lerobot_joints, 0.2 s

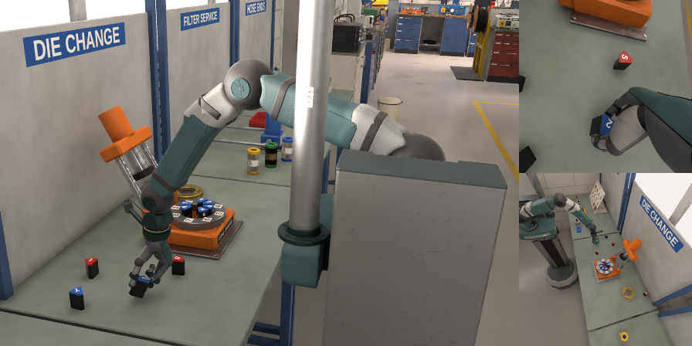R joints -82 64 83 28 119, 117 590 46, -48 42 -77, 65 -42 -63, 14, tips 15 26 123, 16 68 125, 6 43 66. Torso joints 818. Base. Camera -873 52 754, 91 23 -35, 25 -97 3
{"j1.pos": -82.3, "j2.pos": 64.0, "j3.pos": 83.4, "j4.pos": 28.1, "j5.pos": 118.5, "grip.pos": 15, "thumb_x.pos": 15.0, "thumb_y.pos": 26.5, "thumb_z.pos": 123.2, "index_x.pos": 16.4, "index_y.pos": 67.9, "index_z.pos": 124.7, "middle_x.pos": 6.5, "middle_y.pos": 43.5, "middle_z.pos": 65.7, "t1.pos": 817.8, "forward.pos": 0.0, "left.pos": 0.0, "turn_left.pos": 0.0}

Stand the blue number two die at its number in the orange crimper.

{"j1.pos": -81.4, "j2.pos": 63.5, "j3.pos": 85.1, "j4.pos": 22.7, "j5.pos": 96.3, "grip.pos": 0, "thumb_x.pos": 17.3, "thumb_y.pos": 44.3, "thumb_z.pos": 117.6, "index_x.pos": 18.5, "index_y.pos": 47.3, "index_z.pos": 118.2, "middle_x.pos": 6.5, "middle_y.pos": 43.5, "middle_z.pos": 63.7, "t1.pos": 817.9, "forward.pos": 0.0, "left.pos": 0.0, "turn_left.pos": 0.0}
